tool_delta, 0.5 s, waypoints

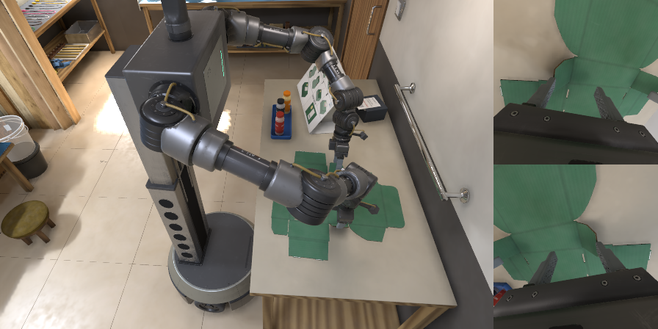R 290 961 623, 4 97 25, -15 25 -96, 74. L 326 961 861, -4 97 -25, -15 -26 -96, 74. Base. Camera 1821, -3 74 68, 100 5 0

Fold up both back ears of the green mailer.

R500547530530501500499 L501453530471500500500 B500500500
